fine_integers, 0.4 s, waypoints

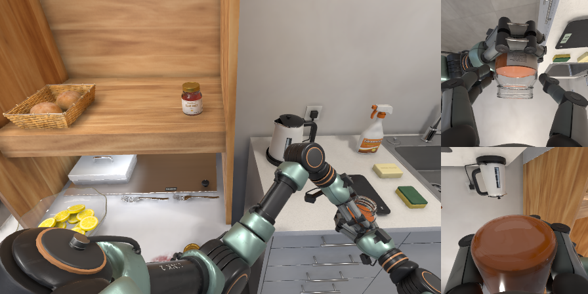R 696 109 208, 46 89 1, -89 46 0, 0, tips 0 -9 134, 12 7 135, -12 8 135. L 671 70 256, 39 -63 -67, 85 52 0, 82, tips 0 51 145, 12 -49 147, -12 -48 147. Camera 121 61 763, 59 55 -59, 68 -73 0
69642,10857,20829,-8508,13916,8570,0,0,-943,13363,1151,737,13485,-1152,778,13487,67125,6993,25610,11524,20579,-5142,8197,0,5077,14516,1152,-4852,14672,-1152,-4810,14658

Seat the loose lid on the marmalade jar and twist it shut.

69686,10872,20934,-8546,13962,8547,0,0,831,12270,1152,-160,13160,-1151,-121,13163,66781,7750,29403,13613,24335,-2693,8198,0,5028,14518,1151,-4891,14671,-1152,-4866,14655
